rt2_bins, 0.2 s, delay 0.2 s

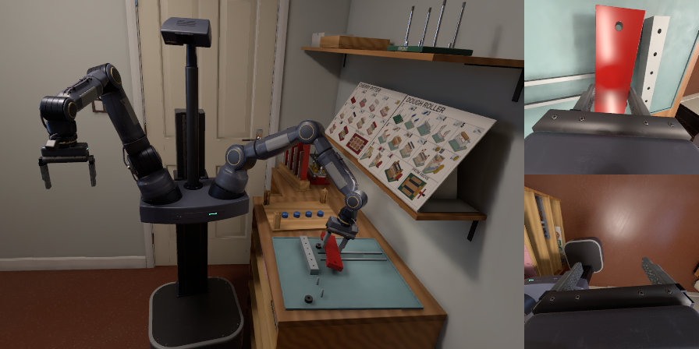R 363 -399 349, 0 0 -100, 0 -100 0, 110. L 440 488 49, -10 -25 -96, -33 -90 27, 58. Base. Camera 1384 -135 772, -88 29 -37, 29 95 7

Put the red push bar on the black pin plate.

0 128 128 128 128 128 128 0 125 125 138 149 121 128 153 128 128 128
